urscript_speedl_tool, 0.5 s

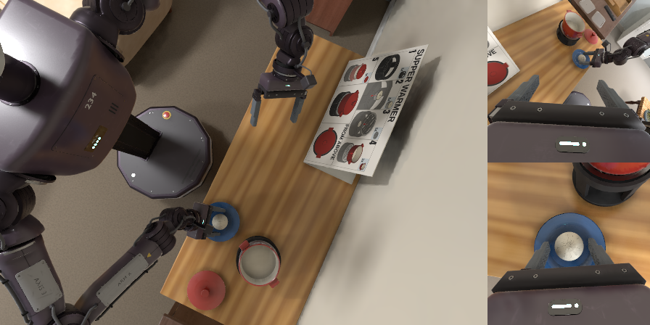R -83 1071 -114, 57 81 -13, -21 0 -98, 72. L 85 787 185, -14 68 -72, -92 -36 -16, 110. Camera 1099, 0 100 9, 100 0 0

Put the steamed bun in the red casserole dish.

speedl(in_tool([0.000, -0.001, 0.000, 0.00, 0.00, 0.00]), a=5) # right
rq_move(134) # right
speedl(in_tool([0.000, 0.000, 0.000, 0.00, 0.00, 0.00]), a=5) # left
rq_move(0) # left
